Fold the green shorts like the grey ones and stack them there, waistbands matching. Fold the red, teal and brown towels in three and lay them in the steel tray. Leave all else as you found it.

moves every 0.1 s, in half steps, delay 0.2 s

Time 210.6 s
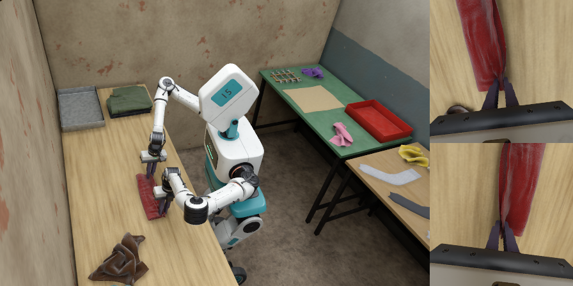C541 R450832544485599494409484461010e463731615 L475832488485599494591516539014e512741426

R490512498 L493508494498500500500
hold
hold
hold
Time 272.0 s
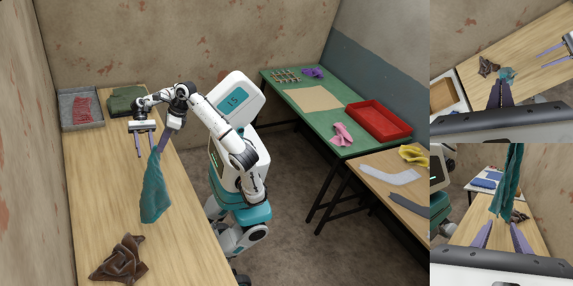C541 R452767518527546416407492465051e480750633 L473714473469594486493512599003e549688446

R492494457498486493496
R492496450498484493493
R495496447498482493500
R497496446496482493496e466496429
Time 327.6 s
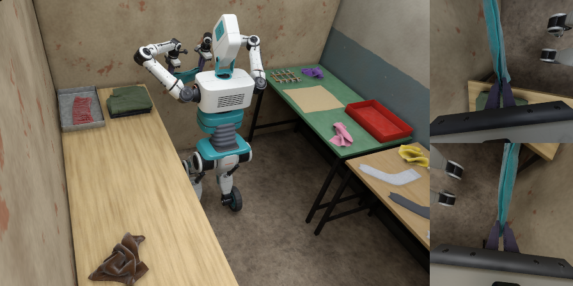C541 R506788773487598517442479579011e589720756 L456787736487598517558521421007e426714660

L498500499 B513500536
B514501544
B516501550
R498500499 B519501555
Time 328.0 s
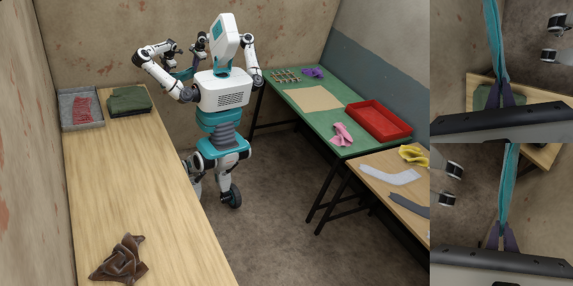C541 R494788772486598516436479574011e578720763 L447788731486598516564521427007e424714653

R497500501500498500500 B521501561
L498502499 B522501566
R498500499502498501500 L500500497500498500500 B523501570
R501500498502498501500 B525502574
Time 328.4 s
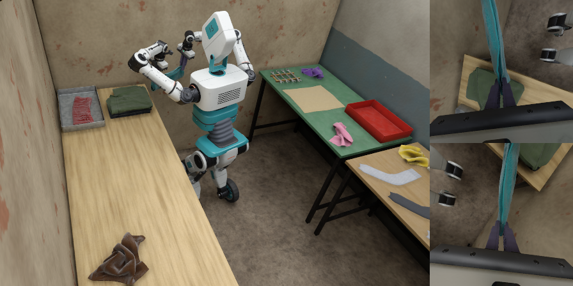C541 R470788769483598513424479562011e555720773 L431787720483598513576521438007e422714639

L500500500 B526502577
B526502579
R499500499 B527502580
L500498500500498500500 B527502581
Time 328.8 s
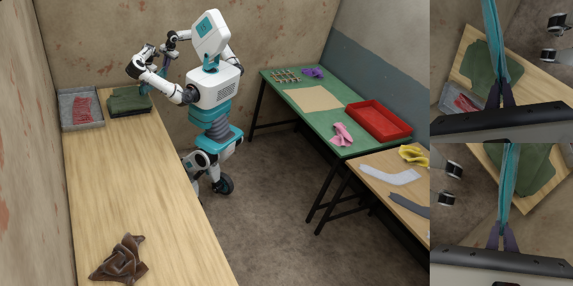C541 R441788758480598509412478543011e523720781 L414787701481598509588521457007e423714620

L500500500 B527502582
B527502581
B527502579
B526502577
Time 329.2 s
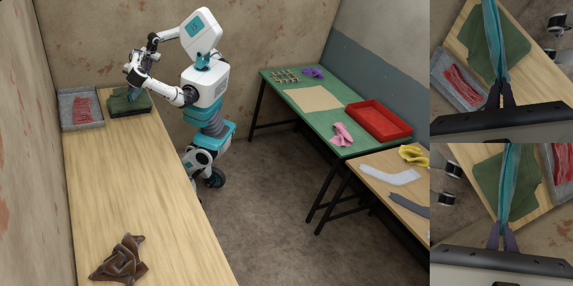C541 R412788738479598504404479519011e485720781 L400788677479598504596521481007e429714601

B525502575
B523502571
B522501567
B521501562
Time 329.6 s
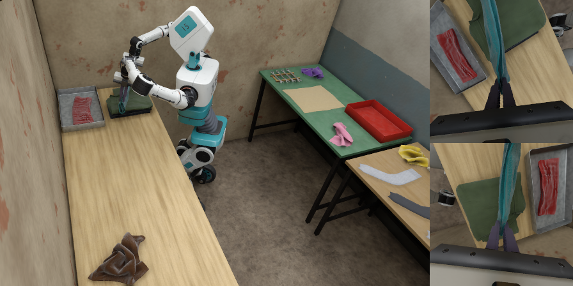C541 R390788713479598499402479496010e451720773 L393788651479598499598521504007e440714584

B519501557
B517501551
R502498502 L500500500 B515501545
B513500538
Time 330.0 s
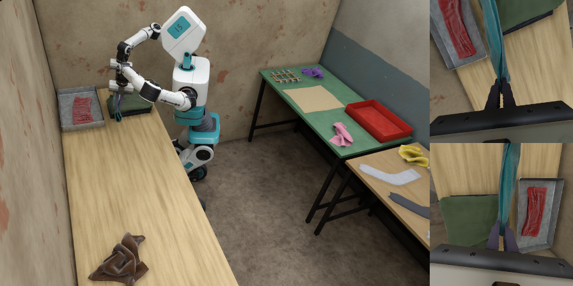C541 R377788689479598494405479477010e425720760 L392788629479598495595521523007e451714572

B510500530
L500498502 B508500523
B505500516
R500500502 B503500509
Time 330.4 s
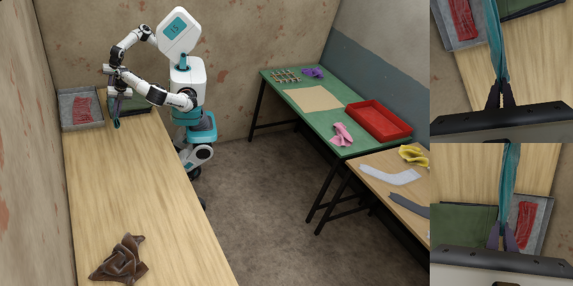C541 R371788674480598492409478466010e410720750 L393788615480598492591521535007e458714566

L500500502
hold
hold
R500500500
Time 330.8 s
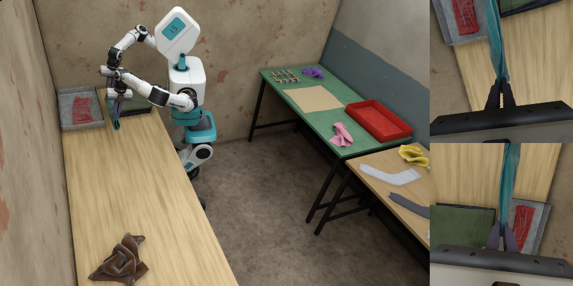C541 R370788669480598491410478463010e407720747 L394788612480598492590521538007e460714565

hold
hold
hold
hold
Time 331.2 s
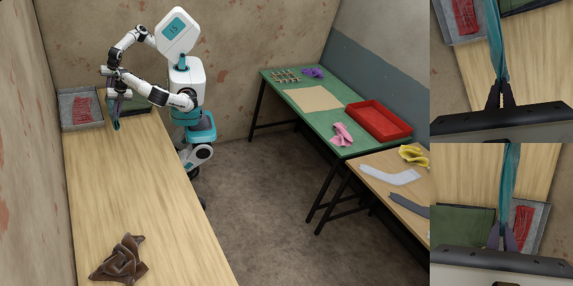C541 R370788670480598491410478463010e407720747 L394788612480598492590521537007e460714565

hold
hold
hold
hold
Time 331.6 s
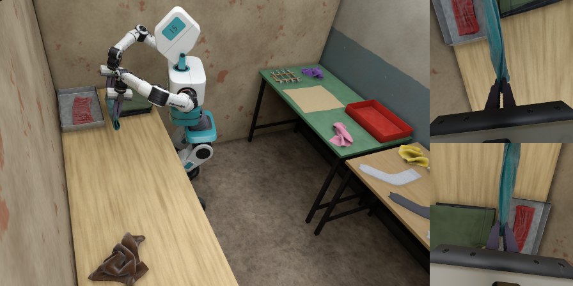C541 R370788670480598491410478463010e407720747 L394788612480598492590521537007e460714565

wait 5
R492500503 L490500503
R481498510500500502500 L479498508500498502500
R468498517498500504500 L466498514497498506500
R458498519497498506500 L456498519497500508500
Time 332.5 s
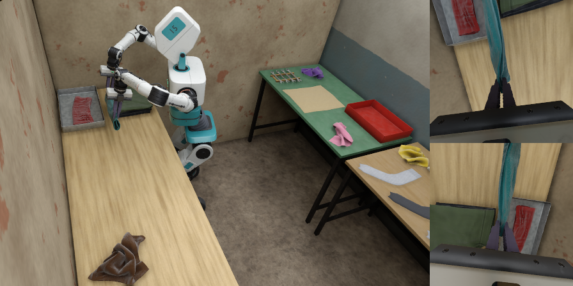C541 R369788670480598491410478463010e407720747 L393788612480598492590521537007e460714566

R449500523497498508500 L443498522497500508500
R441500526497498510500 L437498523497498508500e461492540
R439498527497498510500 L437498525497498510500e463492542
R441498528497500510500 L437498527497498510500e463498540
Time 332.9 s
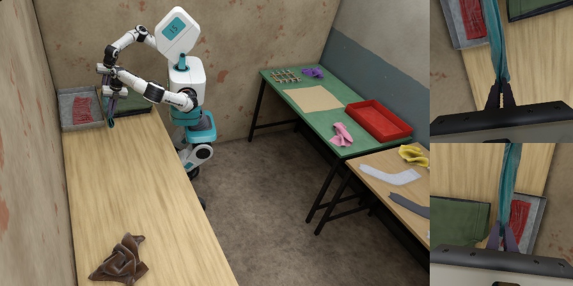C541 R360787674477597489411474463010e406722750 L383787616476597490589526537007e453713571

R441500526497500510500 L437500525497498510500e463502540
R439500525497500512500 L437500525497500512500e465502540
R439498527497500512500 L437500525497500512500e467504541
R439498527497500512500 L437498525495500511500e467506543
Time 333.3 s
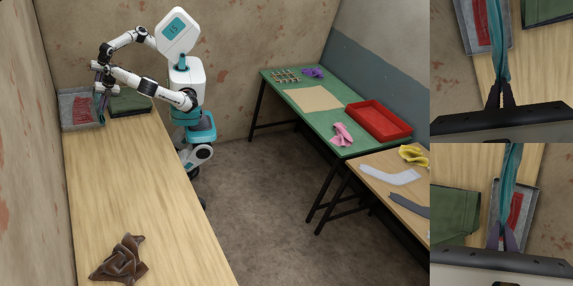C541 R347787680471595487413468463010e405725753 L369787622471595487587532538007e444713581

R439502527495500509500 L437502527495500511500e467510543
R439504527495500511500 L438502529497500512500e469510545
R438504529495500511500 L439504527497500512500e471512545
R438506529497500512500 L439506527495500511500
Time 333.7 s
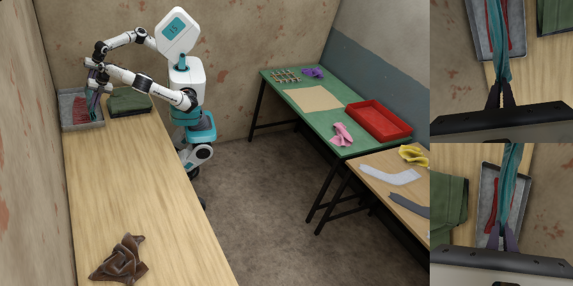C541 R334787686464592485415461464010e404728756 L355787628464592484585539536007e436714591

R439506527497500512500 L438508529495500511500
R439508527495500511500 L438510529496500514500
R439510527494500513500 L439510525496500514500
R439514523494500513500 L439514523494500513500
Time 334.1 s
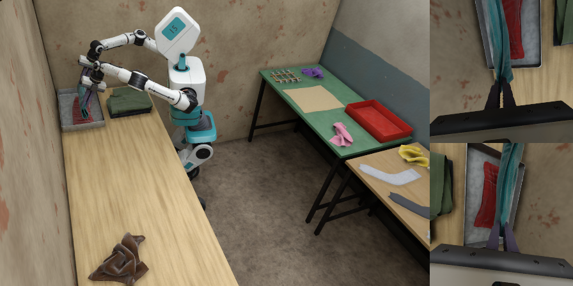C541 R320789692457588482419453465010e403732757 L342789634458589481582546535007e429719601

R438522517495500511500 L440520517494500513500
R440530511495500511500 L442530512495500511500e481534542
R449540504497500512500 L449542504497500510500
R460550500497500510500 L460550502497500510500
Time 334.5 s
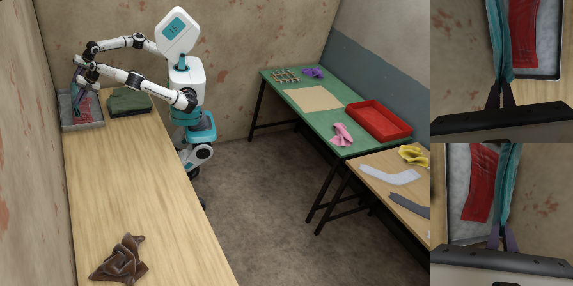C541 R306792698450584478423446467010e401738756 L328792639450584478577554533007e423726612

R478558500 L476558499497500506500e483550504
R496562502500500498500 L494562501500500498500e488546497
R515560508505500489500 L515560508505500489500e492532499
R531554513508502481500 L531554513508500483500e494524497
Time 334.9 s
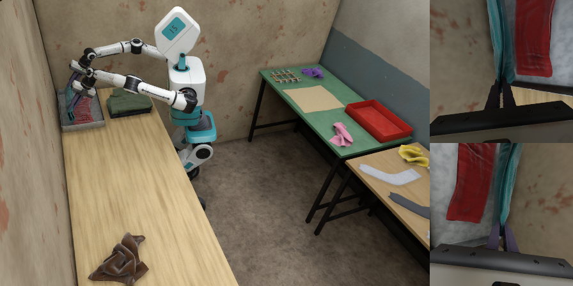C541 R298803698446581476426441468010e398746753 L319803640446581476574559532007e419736617

R540550519510502479500 L540550519510500481500e494518495
R546546519510500479500 L544546519510500479500e499514494
R546540519508500479500 L544538519508500481500
R542532519506500481500 L542532517506500483500
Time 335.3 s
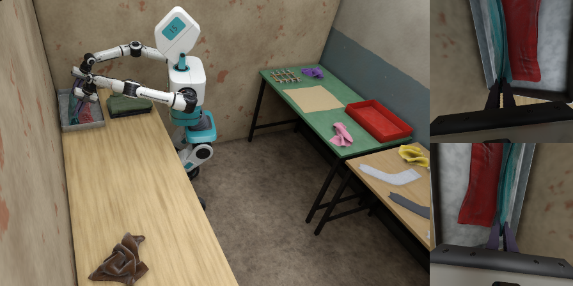C541 R303816701455588481420452466010e398750751 L325816643456588481581548535007e417742616

R536524516506500483500 L539524514506500485500
R533518514506500487500 L533518512506500487500
R525512511505500489500 L523512511505500489500
R517506508505500492500 L517506508505500491500
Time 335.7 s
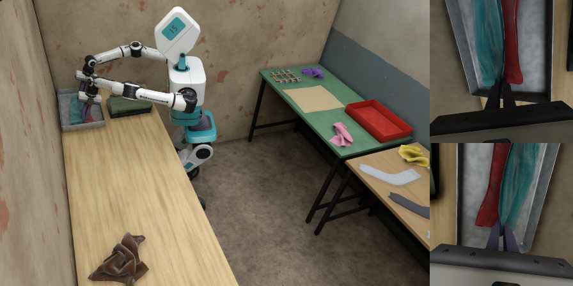C541 R312823705468594486414465463010e398751753 L334823647468594486586535537007e417744615

R510504503503500494500 L509504505
hold
hold
hold
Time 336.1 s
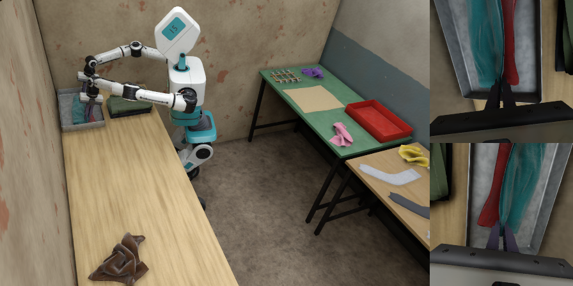C541 R316825706473596489412471462010e398751753 L338825648473596489588529538007e417745614

hold
R502502500500500498510 L502500500500500498511
R504502502500500496520 L504500500500500496523
R508500503503500494500 L510500503503500494500
R511500505505500492530 L513502506503500490533
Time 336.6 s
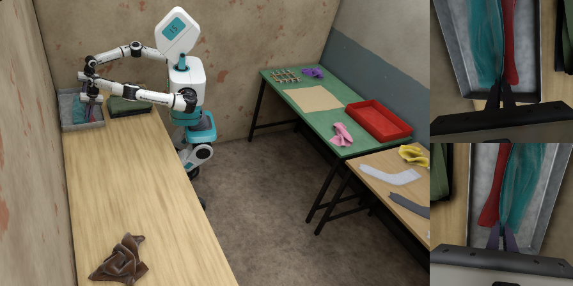C541 R316825706474596488412471462010e398751753 L338825648474596489588529538007e417745614

R513498506505500491500 L511500505505500491500
R511498505503502490504 L511498505505500492504
R512498503503500492500 L512496503503500492500
R512498503503500492500 L509496505503500492500
